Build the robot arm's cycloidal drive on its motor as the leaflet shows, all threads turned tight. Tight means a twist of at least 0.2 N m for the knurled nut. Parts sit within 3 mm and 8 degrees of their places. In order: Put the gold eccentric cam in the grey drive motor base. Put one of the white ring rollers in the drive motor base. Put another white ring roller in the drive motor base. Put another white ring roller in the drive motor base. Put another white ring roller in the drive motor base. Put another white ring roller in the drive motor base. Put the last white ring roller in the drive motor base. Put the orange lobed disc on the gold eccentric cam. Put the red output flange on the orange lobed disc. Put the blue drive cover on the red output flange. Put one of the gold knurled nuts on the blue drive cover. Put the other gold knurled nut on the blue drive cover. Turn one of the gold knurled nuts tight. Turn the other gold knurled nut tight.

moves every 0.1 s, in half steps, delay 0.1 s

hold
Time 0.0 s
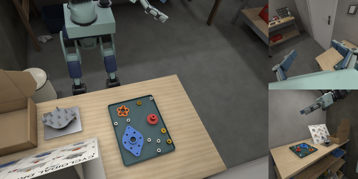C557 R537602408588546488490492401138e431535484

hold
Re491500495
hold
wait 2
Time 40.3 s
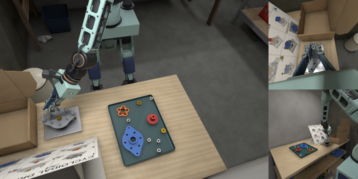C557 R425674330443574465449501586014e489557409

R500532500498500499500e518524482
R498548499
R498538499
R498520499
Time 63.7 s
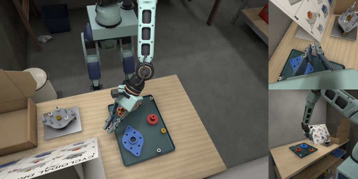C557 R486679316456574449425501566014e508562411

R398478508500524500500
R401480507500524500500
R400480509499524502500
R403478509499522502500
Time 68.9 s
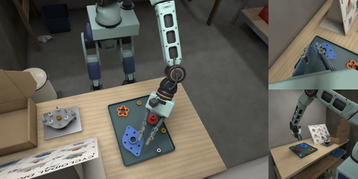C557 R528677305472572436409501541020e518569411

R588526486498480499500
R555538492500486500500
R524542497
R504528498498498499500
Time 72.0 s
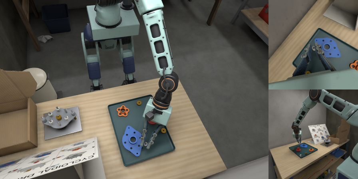C557 R525685304483585450407503536014e504571400

R399476519532512488500
R394474519525512490500
R394474519516512493500
R392476521510512498500
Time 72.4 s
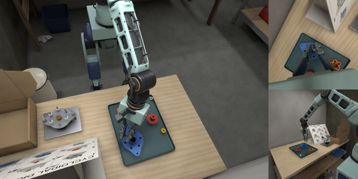C557 R503680308488595471411503545014e482567398

R392476518503514503500
R391476520495514509500
R392476518488512514500
R393474517480512517500
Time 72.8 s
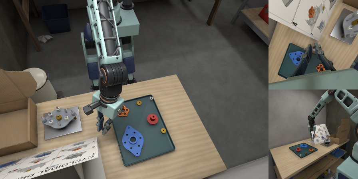C557 R479675313484595474415501553014e471560403

R396476516476512519500
R399476516472512521500
R402476513470512522500
R405478513472512523500
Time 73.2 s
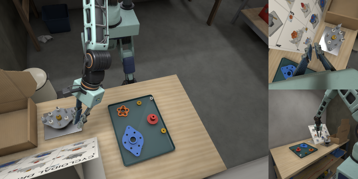C557 R456669316469586460420500561014e474552412

R413482512475512520500
R438502508480508514500e587522491
R465522504488504511500e578534477
R487520500495502506500e547526482
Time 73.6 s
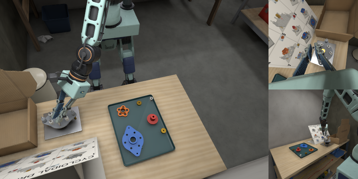C557 R438667320456573448425502566014e488552414

hold
hold
hold
hold
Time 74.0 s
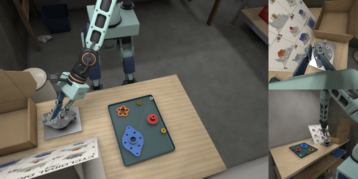C557 R436670320454571447426501567014e494556411

R500500500
R499504502
R500510503
R502514501
R500514500
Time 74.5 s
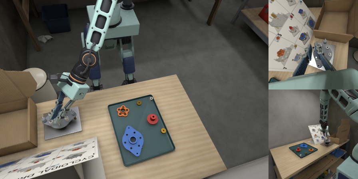C557 R436671320454571447426501567014e494556411

R498524499
R501542498
R501544498
R500528497
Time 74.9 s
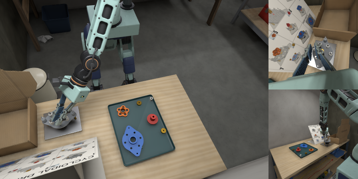C557 R437677320453571448426501567014e493559407

R501512498
hold
R501502498
hold
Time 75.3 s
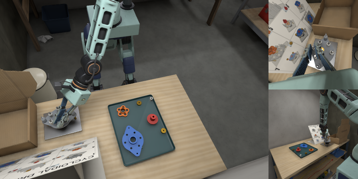C557 R436681320453571448426501567014e491560405

hold
R501502498500500500510
R501502498500500500506
hold
hold
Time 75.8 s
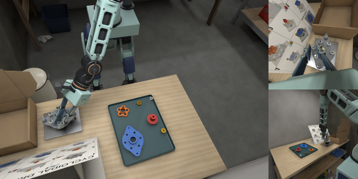C557 R437681320453571448426501567020e491561405

hold
hold
R499468502
R503440503
R528434513500498500500
